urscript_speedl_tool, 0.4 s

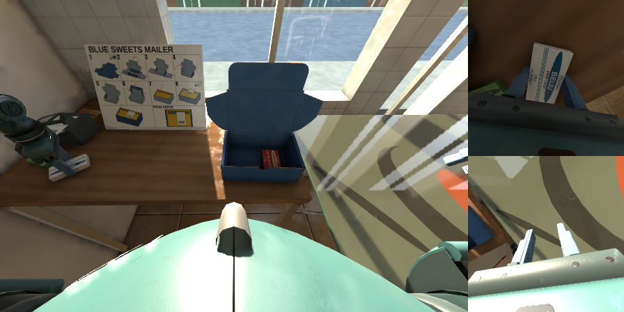R 513 275 216, -23 96 18, 91 28 -30, 40. L -537 403 312, 0 100 -1, 62 -1 -79, 54. Base. Head 0 49. Camera 420, 0 75 66, 100 0 0

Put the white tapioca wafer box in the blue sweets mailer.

speedl(in_tool([0.000, 0.000, 0.000, 0.00, 0.00, 0.00]), a=5) # right
rq_move(162) # right
speedl(in_tool([0.110, 0.080, -0.058, 0.00, 0.01, -0.20]), a=5) # left
rq_move(156) # left
set_base([0.000, 0.000, 0.000])
set_head([0.00, 0.00])
